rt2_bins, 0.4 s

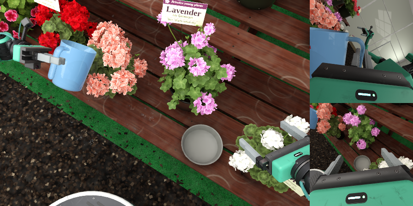R 613 -247 747, 48 64 -60, 81 -58 3, 110. L 519 365 709, 20 -97 12, -63 -4 78, 10. Camera 317 -102 1348, 34 21 -92, 53 -85 0

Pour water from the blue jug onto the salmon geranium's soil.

0 128 128 128 128 128 128 0 128 128 128 127 126 128 255
